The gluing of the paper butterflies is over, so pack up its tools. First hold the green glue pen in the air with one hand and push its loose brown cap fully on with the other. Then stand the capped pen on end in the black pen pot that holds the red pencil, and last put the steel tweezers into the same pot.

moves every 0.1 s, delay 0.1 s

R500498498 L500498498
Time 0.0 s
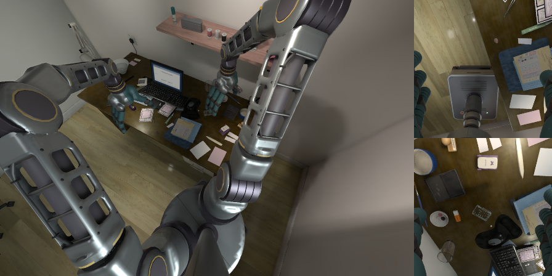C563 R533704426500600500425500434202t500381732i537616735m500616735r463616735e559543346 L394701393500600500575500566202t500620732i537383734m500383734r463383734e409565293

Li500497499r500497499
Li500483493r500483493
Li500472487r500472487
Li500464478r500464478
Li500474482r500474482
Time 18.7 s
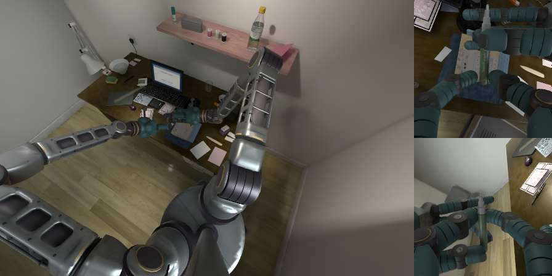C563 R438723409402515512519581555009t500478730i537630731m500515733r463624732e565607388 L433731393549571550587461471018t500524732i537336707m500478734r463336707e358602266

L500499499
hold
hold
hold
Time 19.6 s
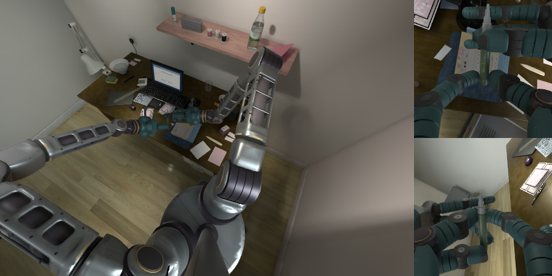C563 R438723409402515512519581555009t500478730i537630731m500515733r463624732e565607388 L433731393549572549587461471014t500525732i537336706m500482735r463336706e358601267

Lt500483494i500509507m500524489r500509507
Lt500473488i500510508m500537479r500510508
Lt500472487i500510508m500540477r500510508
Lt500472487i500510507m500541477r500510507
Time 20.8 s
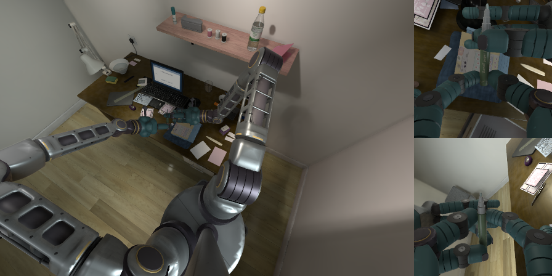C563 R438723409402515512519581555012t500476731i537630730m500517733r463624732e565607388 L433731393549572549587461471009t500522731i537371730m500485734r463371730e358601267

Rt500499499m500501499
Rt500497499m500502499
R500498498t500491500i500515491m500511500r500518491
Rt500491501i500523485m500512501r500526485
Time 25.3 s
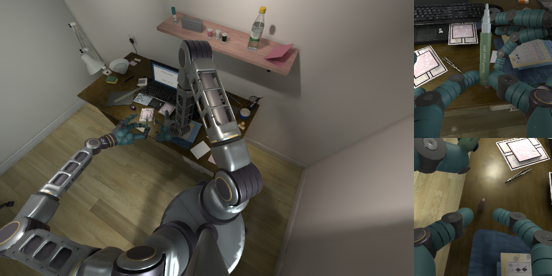C563 R413764400438570534537488592034t500468732i537664707m500530734r463664707e494595382 L391744397554551567580495440009t500522731i537376732m500485734r463376732e344661233

R485514507t500502500i500501500m500499500r500501500
R485513508t500503499i500499500m500496499r500499500
R490510505t500512497i500496503m500484495r500496503
R494505503t500500501i500501499m500500501r500501499e496511502
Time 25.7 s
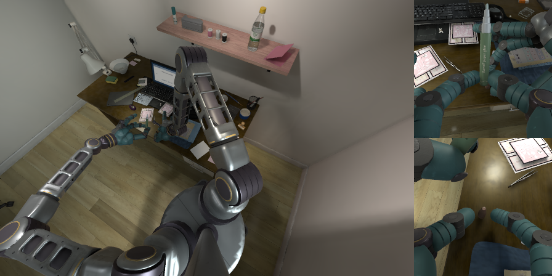C563 R407770403438571534537488592020t500473730i537658712m500521732r463658712e490601383 L391744397554551567580495440009t500522731i537376732m500485734r463376732e344661232

R498501501t500507498i500503498m500491497r500503498
Rt500495502i500506494m500509504r500506494 L501498500
R501498499i500505495r500505495
hold
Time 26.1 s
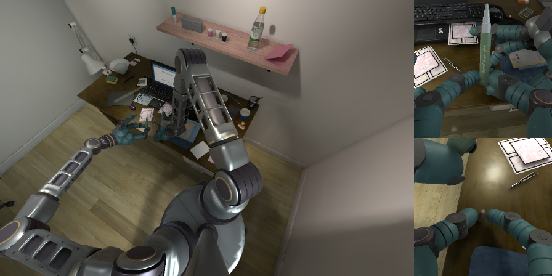C563 R406771404438571534537488592022t500474731i537661709m500523734r463661709e490603383 L391744397554551567580495440009t500522731i537376732m500485734r463376732e344661233

Rt500501501m500499501
Rt500504500m500495500 L500498499
Rt500505500
Rt500505500m500495500
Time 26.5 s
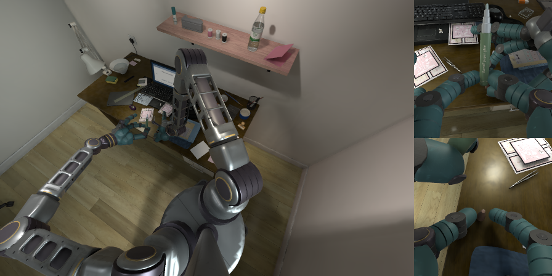C563 R406771404438571534537488592018t500475732i537664707m500521735r463664707e490603383 L391744397554551567580495440009t500522731i537376732m500485734r463376732e344661233

Rt500505500m500495500
Rt500505500m500495500
Rt500505500m500495500
Rt500501500m500498499
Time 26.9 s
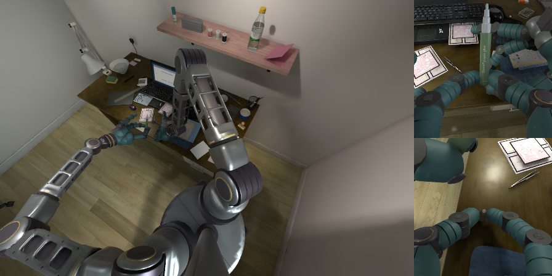C563 R406771404438570534537488592009t500480732i537664707m500517735r463664707e490603383 L391744397554551567580495440009t500522731i537376732m500485734r463376732e344661233

Rt500502498i500497503m500494497r500497503
Rt500505497i500491508m500490495r500491508
Rt500506497i500490508m500490496r500490508
Ri500490508r500490508
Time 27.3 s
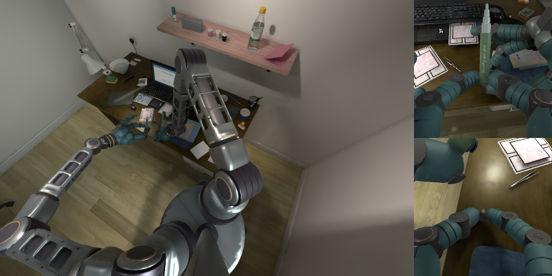C563 R406771404438571534537488592007t500480731i537656713m500516734r463656713e490603383 L391744397554551567580495440009t500522731i537376732m500485734r463376732e344661233

Rt500506498i500490508r500490508
Ri500490507r500489507
Ri500489507r500489507
R500497499t500509497i500491506m500487495r500490506
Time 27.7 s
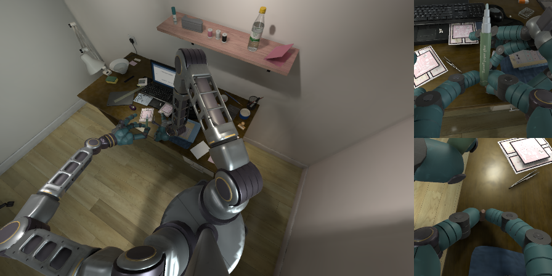C563 R406771404438571534537488592007t500480731i537643723m500515734r463643723e490603383 L391744397554551567580495440009t500522731i537376732m500485734r463376732e344661233

R500491499t500517492i500493504m500474488r500491505
R501483500t500527487i500494503m500461479r500492504
R503471504499500501500t500527487i500495503m500460478r500493504 L501498499
R506463509497501501500i500493503r500492504e511467491
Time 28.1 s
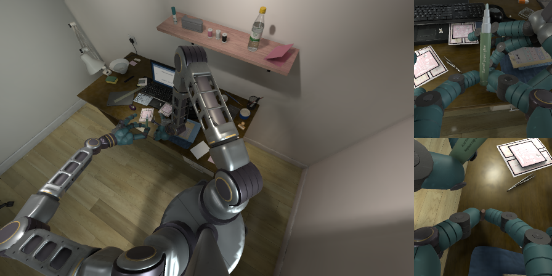C563 R407765404437570534537489592004t500482731i537635727m500514733r463633728e492597382 L391744397554551567580495440009t500522731i537376732m500485734r463376732e344661233

R512457518494502502500i500493503r500493503e526464494
R515455525492503504500r500495502e547468501
R518454529491503505500i500495502r500497501e561475505
R518454529491503505500e567481504
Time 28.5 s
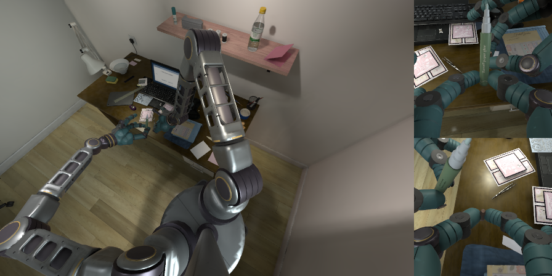C563 R412747413436571530542500591004t500482731i537628731m500514733r463626732e508582380 L391744397554551567580495440009t500522731i537376732m500485734r463376732e344661233

R516452528490504506500e565484501
R512451525489504507500e560487499
R501451515487505508500e556495500
R490453505485506508500e552503502
